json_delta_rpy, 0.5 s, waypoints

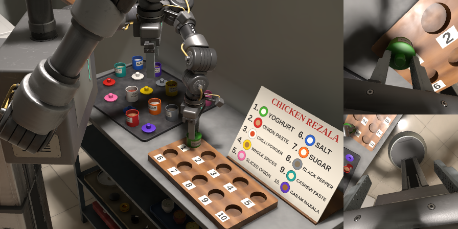R 316 24 498, 0 0 -100, 0 -100 0, 110. L 428 300 78, 0 0 -100, -31 -95 0, 34. Base. Camera 418 -1132 1110, -4 83 -56, 100 4 0

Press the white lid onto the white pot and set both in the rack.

{"right": {"position": {"x": 0.2, "y": 0.4, "z": 0.0}}, "left": {"position": {"x": -28.3, "y": 59.0, "z": 50.8}, "rotation": {"roll": 0.1, "pitch": 0.1, "yaw": 0.0}}, "base": {"forward": 0.1, "left": 0.0, "turn_left": 0.0}}
